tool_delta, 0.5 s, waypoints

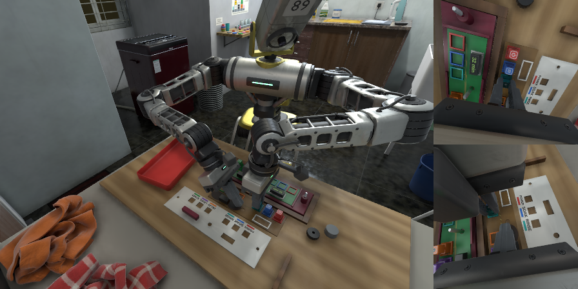R 44 473 374, 49 79 -37, -59 -2 -81, 0. L 97 462 364, 0 100 0, -59 0 -80, 13. Base. Camera 508, -2 60 80, 100 3 0

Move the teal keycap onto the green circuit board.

R486499514501496501501 L500488469501500500494 B500500500
